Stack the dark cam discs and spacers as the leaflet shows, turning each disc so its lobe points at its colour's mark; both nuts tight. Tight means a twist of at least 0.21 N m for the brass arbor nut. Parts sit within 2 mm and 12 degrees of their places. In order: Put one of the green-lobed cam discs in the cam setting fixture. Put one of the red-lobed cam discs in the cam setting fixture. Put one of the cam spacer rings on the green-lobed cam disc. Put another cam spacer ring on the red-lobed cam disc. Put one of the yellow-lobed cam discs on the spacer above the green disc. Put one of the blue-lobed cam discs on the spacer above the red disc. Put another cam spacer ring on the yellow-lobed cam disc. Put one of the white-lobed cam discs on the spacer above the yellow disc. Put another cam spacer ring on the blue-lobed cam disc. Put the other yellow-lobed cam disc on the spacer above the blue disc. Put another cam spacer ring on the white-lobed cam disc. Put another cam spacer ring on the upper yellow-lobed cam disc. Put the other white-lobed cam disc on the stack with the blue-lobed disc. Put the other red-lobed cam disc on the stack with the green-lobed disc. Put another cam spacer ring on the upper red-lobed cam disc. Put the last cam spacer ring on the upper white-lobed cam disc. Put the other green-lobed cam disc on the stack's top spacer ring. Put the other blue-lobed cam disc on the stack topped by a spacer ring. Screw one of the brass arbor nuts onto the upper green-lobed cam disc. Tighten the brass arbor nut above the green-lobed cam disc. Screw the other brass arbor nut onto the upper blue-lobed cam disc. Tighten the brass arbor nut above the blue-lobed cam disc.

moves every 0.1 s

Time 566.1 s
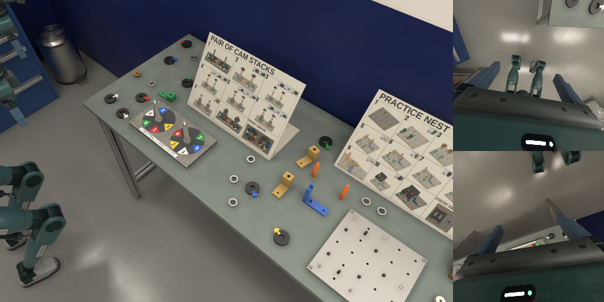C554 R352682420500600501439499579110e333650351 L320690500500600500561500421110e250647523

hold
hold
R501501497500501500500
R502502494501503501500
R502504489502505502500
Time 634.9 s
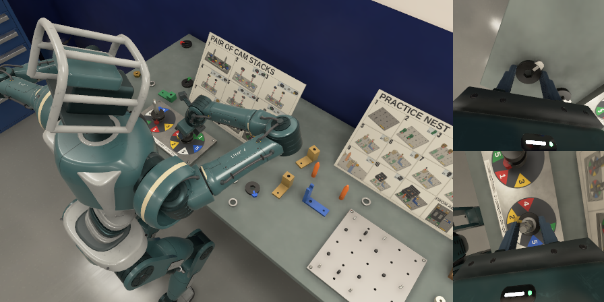C554 R465744451469590529567499574042e537671389 L380758506500600501592500461049e316698467

R500495499 L500494500
R501487499 L500484500
R508482496 L502469499500502500500
R519481490 L506456496500506500500
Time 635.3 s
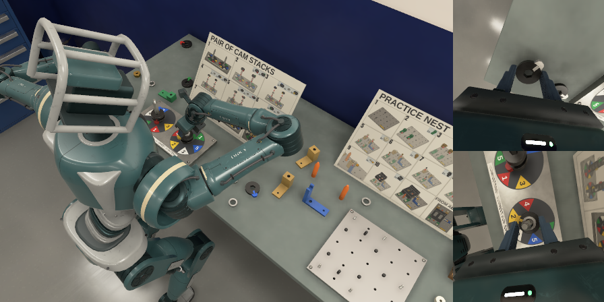C554 R466739451469590529567499574042e538669387 L380752506501600500592500460049e316698466

R534483484500501500505 L514449490500513501500
R548486478500503500500 L523449484500521501500
R557489475500505500500e516503435 L532455479500528500500
R561490474500507500500 L538463474500534500500
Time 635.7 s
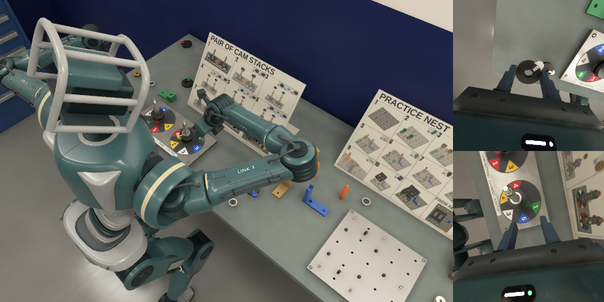C554 R484733442469590531570499571047e544670365 L389731500500600501578500437049e320693474

R562492475499509500500 L541471472500538500500
R564494476499511500500 L541478471499539501500
R564495478499513499500 L540484472499540500500
R564495479499514499500e493509455 L539488473499540500500e533467525
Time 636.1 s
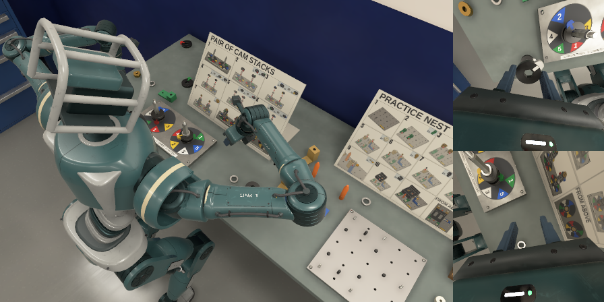C554 R510730432474590535580500560047e545675341 L406721489500600501533501405049e333681487

R565495479500515499500e491507461 L539491474500540500500
R566496480500516500500 L540493474500539500500
R565497480499517500500 L540495472499539499500
R565498481499517500500 L541496472499540499500
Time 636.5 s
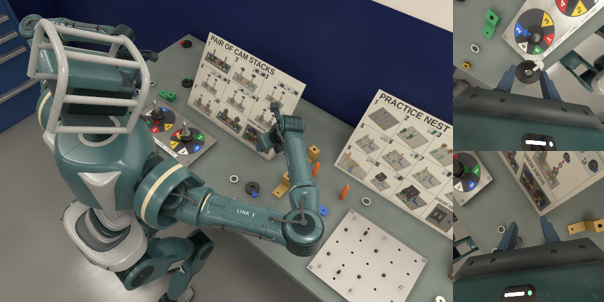C554 R537728423482590540591501540047e542678326 L422718477500600501476500403049e350668496

R565498481500517499500 L542497471499540499500
R565499482500517499500 L546499470499539500500e561477509
R565500482499517499500 L549502468500538500500e566480505
R565501482499517500500 L551505466500535499500e570486500
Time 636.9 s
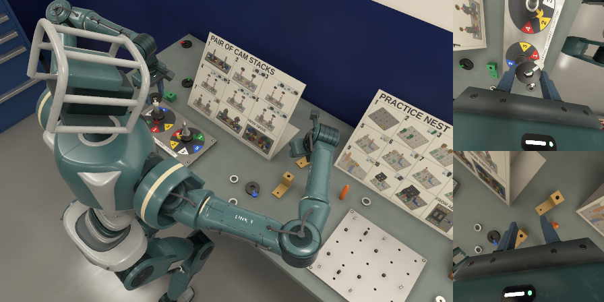C554 R564727414492590543599501517047e540681322 L441718465499600500428500431049e375659500

R564503481500517500500 L551508466499529499500e568493496
R564504481500515499500 L548510468499521499500
R564507480500514499500 L539512474500513499500
R563510480500513499500e507497518 L527512482500506499500
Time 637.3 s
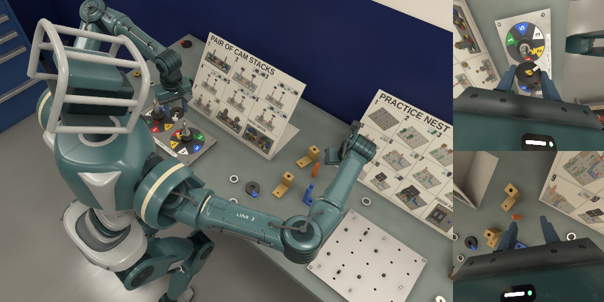C554 R591729406501590543600501495047e542681325 L460722452500600500409500458049e401657498

R559516478500511499500 L516508491
R554521476500509499500 L507504497
R542528474499506499500
R529533473500504499500
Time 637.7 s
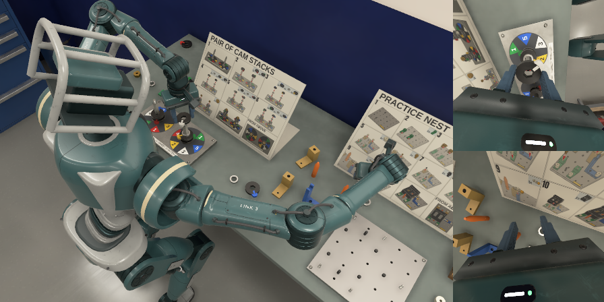C554 R613737395507590543598501482047e544682334 L464724450500600500409500459049e406658496

R516532477500503499500
R507527482
R501518489
hold
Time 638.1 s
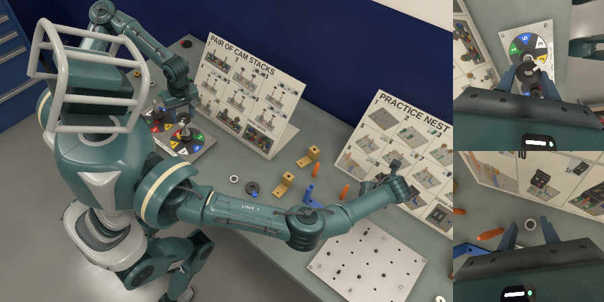C554 R617748387509590542598500479047e545687333 L464724450500600500409500459049e406658496

R499502499
hold
hold
hold
L500508500
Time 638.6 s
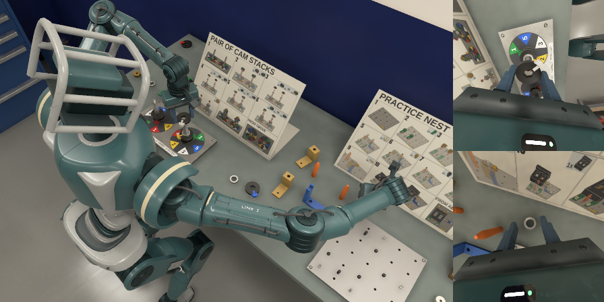C554 R617749387509590542598500479047e544687333 L464724450500600500409500459049e406658496

L500516500
L500517500
L501512500
L500511500
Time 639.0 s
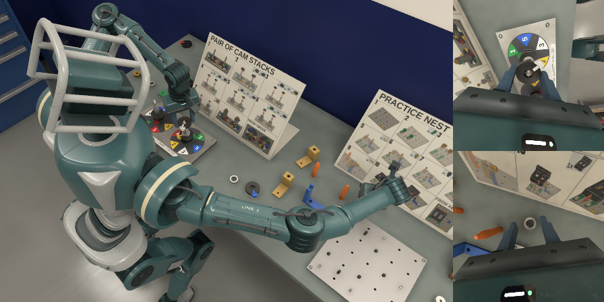C554 R617749387509590542598500479047e544687333 L464730450500600500409500459049e408661497

R500502500 L500514500
R500510500 L500521500e504508501
R500518501 L500526500e506511501
R501519501 L500522500e504510502
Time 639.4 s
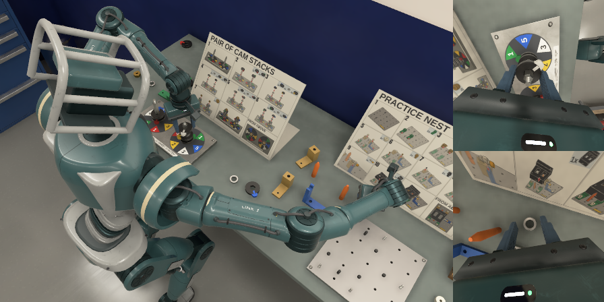C554 R617752387509590542598500479047e545688334 L464739450500600500409500459049e409665498

R500514500500500500471 L500513500e503506501
R500507499 L500505500e500501501
hold
R500500500 L500500500
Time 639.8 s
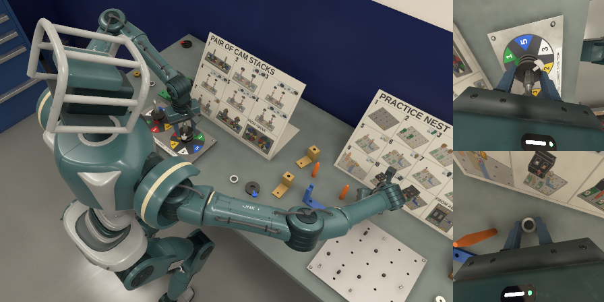C554 R617756387509590542598500479029e545690335 L464742450500600500409500459049e410666498

hold
hold
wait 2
L500501500500501500511
hold
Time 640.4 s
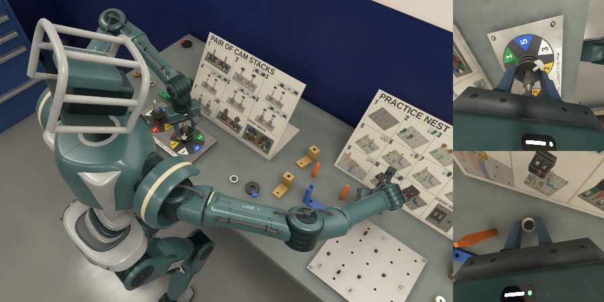C554 R617756387509590542598500480029e545690335 L464742450500600500409500460049e410666498

hold
hold
R500494500 L500493500
R500483500 L500482500500499500500
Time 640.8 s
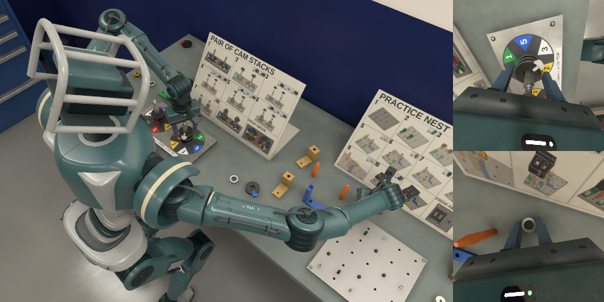C554 R617756387509590542598500479029e545689334 L464742450500600500408500460060e410666498

R498467501 L498469505500496500507
R494452503500498500500 L495459512500492500500
R485444506500496500500 L491455522500486500500e469480502
R475443510500494500500e493481482 L487458534500478500500e460482503
